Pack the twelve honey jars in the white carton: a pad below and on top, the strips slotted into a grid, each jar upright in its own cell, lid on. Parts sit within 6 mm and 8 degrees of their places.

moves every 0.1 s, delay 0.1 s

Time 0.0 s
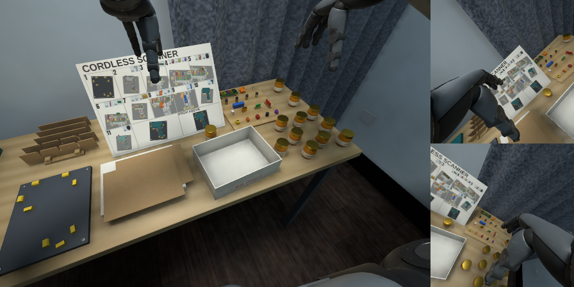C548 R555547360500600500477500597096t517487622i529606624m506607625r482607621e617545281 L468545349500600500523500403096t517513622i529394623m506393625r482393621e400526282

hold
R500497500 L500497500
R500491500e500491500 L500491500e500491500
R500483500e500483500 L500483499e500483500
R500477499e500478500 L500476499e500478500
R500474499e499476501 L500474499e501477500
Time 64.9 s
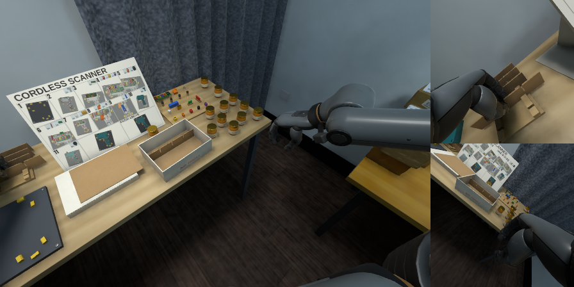C548 R549611350500600500432500573024t517526623i525567624m506567625r487540566e618529267 L318639348495599509560510420012t517468623i525439625m506439625r487459567e375563249

L500500501t500495500i499506500m500505500
L499501501t500495500i499506500m500505500
L499501501t500495500i499506500m500505500
Lt500496500m500505500
Lt500499500i500503499m500501500
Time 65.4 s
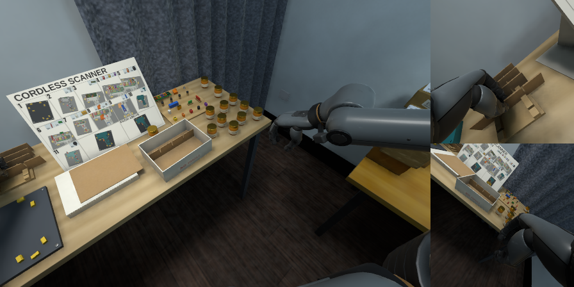C548 R549611350500600500432500573024t517526623i525567624m506567625r487540566e618529267 L317639348495599509560510420001t517463624i524445626m506445625r487459567e375563250

Lt501494498i500505498m500502499r500500499
L500498500t501488495i499507497m500504497r500500497
L500494500t502485494i499509496m500506496
L500487500r500500497
L500481499t502485495i499510496m500506497r500500497
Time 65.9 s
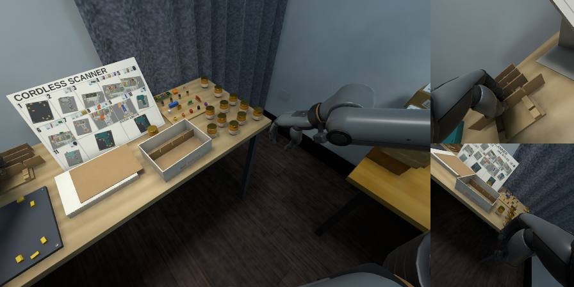C548 R549611350500600500432500573024t517526623i525567624m506567625r487540566e618529267 L317636348494599509560510420000t517461623i524446625m506447624r487459564e374561249

L501475499t502486495m500506498r500500497
L503471498r500500497
L511472491
L520475483r500499497
L530479476
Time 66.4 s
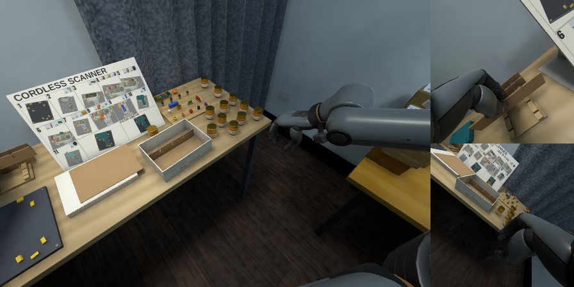C548 R549611350500600500432500573024t517526623i525567624m506567625r487540566e618529267 L322622344494599509560511420000t517461623i524446625m506447624r487459559e371552239

L539483474499499499500
L546487478r500499498
L550490485499499500500
L552493491
L553494496
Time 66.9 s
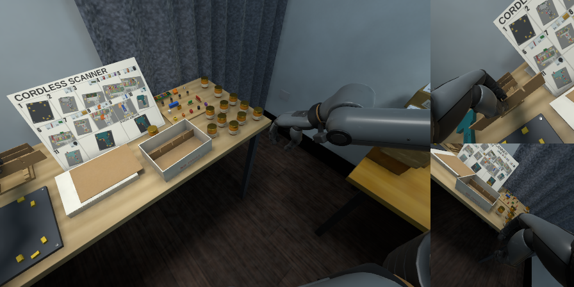C548 R549611350500600500432500573024t517526623i525567624m506567625r487540566e618529267 L347614334493599508561510421000t517461623i524446625m506447624r486458557e371540225

L554496500
L554497503499499500500e499499504
L554498505
L554499508
L554501509
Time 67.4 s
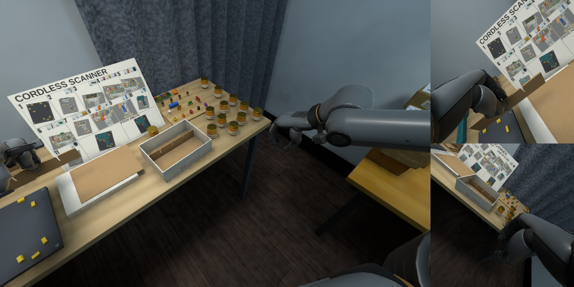C548 R549612350500600500432500573024t517526623i525567624m506567625r487540566e618529268 L376614335493600507562510422000t517461623i524446625m506447624r486458556e371542228

L553500511499500500500
L552500512e502518531
L552501513499499500500
L553501515
L552503515
